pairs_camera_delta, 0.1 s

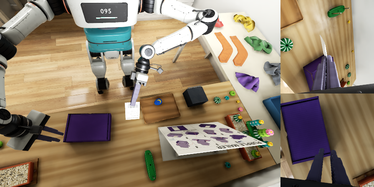R -371 194 576, 14 47 87, -32 86 -41, 18. L -38 48 653, -26 91 32, 14 37 -92, 0. Base. Camera 819, 11 -40 -91

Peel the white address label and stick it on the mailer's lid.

R: position x=+0 y=+0 z=+1 rotation rx=+0.1 ry=+0.0 rz=+0.0 | L: position x=-56 y=+15 z=-14 rotation rx=-0.5 ry=+0.1 rz=+1.0 grip=-1 | base forward=+0 left=+0 turn_left=+0.0
